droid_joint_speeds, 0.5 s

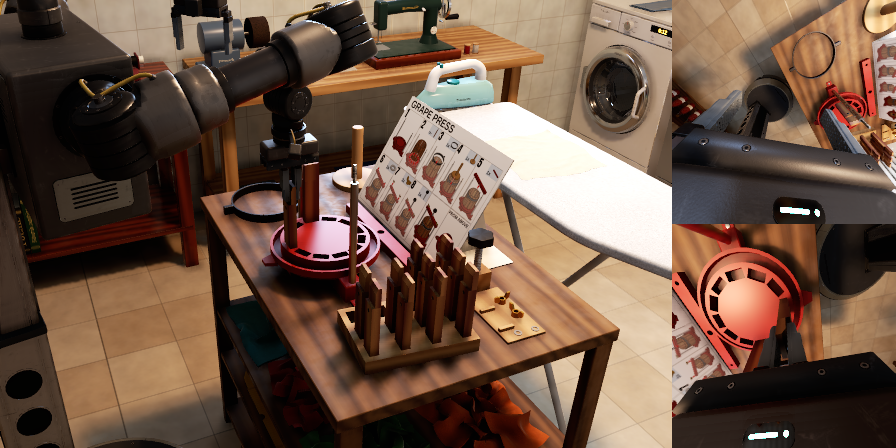R joints 105 5 -114 106 -65 9 108, 464 -53 995, 0 -1 -100, -99 16 0, 10. L joints 144 38 -128 116 -72 36 -161, 451 310 1219, 0 0 -100, 65 -76 0, 110. Torso joints 802. Base. Camera -183 -1204 1681, 48 72 -50, 84 -55 1

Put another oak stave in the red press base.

[0.00, 0.00, 0.00, 0.00, 0.00, 0.00, 0.00, 0.74, 0.00, 0.00, 0.00, 0.00, 0.00, 0.00, 0.00, 0.00, 0.000, 0.000, 0.000, 0.000]
